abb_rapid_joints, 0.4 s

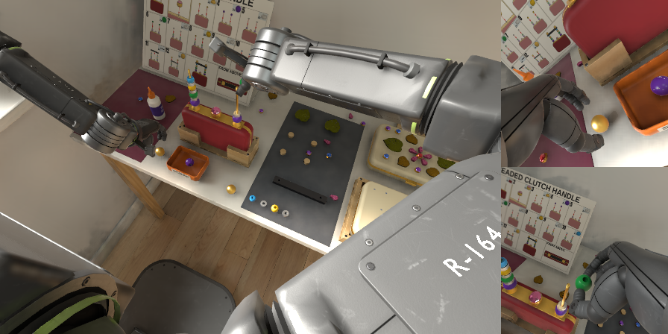R joints 103 40 -115 115 50 -45 105, 530 -50 262, 0 42 -91, 100 -1 0, 9, tips 15 23 91, 15 51 92, 6 37 54, -9 36 48, -19 35 43. L joints 77 41 -127 118 16 -69 119, 425 166 41, -1 0 -100, -99 -17 1, 45, tips 13 -11 104, 20 -68 105, 6 -68 105, -8 -34 55, -18 -33 50. Torso joints 787. Base. Camera 149 -220 644, 47 17 -87, 41 -91 4
T_ROB_R: MoveAbsJ [103.1,40.2,-115.1,115.0,49.9,-44.6,105.0], vmax, fine, tool0;
T_ROB_R: g_MoveTo 8.5;
T_ROB_R: Set_thumb [15.0,23.2,90.9];
T_ROB_R: Set_index [14.9,51.3,92.5];
T_ROB_R: Set_middle [5.6,37.4,54.2];
T_ROB_R: Set_ring [-8.6,36.0,47.9];
T_ROB_R: Set_little [-18.6,35.0,43.4];
T_ROB_L: MoveAbsJ [76.9,41.5,-127.4,117.7,15.8,-69.3,118.7], vmax, fine, tool0;
T_ROB_L: g_MoveTo 45.2;
T_ROB_L: Set_thumb [12.7,-10.5,104.3];
T_ROB_L: Set_index [19.9,-68.4,104.9];
T_ROB_L: Set_middle [5.6,-68.2,105.3];
T_ROB_L: Set_ring [-8.4,-33.7,55.3];
T_ROB_L: Set_little [-17.9,-32.9,49.9];
Set_torso [787.0];
Set_base [0.0,0.0,0.0];

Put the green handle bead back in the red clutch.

T_ROB_R: MoveAbsJ [101.6,36.7,-115.3,113.7,47.1,-45.3,108.7], vmax, fine, tool0;
T_ROB_R: g_MoveTo 0.0;
T_ROB_R: Set_thumb [14.7,26.4,89.2];
T_ROB_R: Set_index [16.1,45.1,89.8];
T_ROB_R: Set_middle [5.6,36.7,56.7];
T_ROB_R: Set_ring [-8.6,34.9,50.5];
T_ROB_R: Set_little [-17.5,33.9,46.0];
T_ROB_L: MoveAbsJ [76.8,41.4,-127.4,117.6,15.8,-69.3,118.7], vmax, fine, tool0;
T_ROB_L: g_MoveTo 45.3;
T_ROB_L: Set_thumb [12.7,-10.1,104.4];
T_ROB_L: Set_index [19.7,-68.9,104.9];
T_ROB_L: Set_middle [5.2,-68.7,104.6];
T_ROB_L: Set_ring [-8.4,-33.6,55.3];
T_ROB_L: Set_little [-17.8,-33.0,49.7];
Set_base [0.1,0.0,0.0];
